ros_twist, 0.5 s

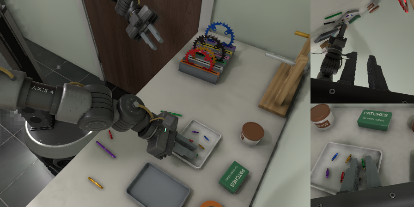R 629 -619 27, 76 -23 -60, -29 -96 0, 13. L 565 -289 142, 41 -89 -17, 69 19 70, 20. Camera 527 -906 594, 3 63 -78, 100 -8 -3

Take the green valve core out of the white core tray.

right_twist: {linear: {x: 0.007, y: 0.000, z: -0.015}, angular: {x: 0.00, y: 0.00, z: 0.00}}
right_gripper: {position: 0.013}
left_twist: {linear: {x: 0.000, y: 0.000, z: 0.000}, angular: {x: 0.00, y: 0.00, z: 0.00}}
left_gripper: {position: 0.020}
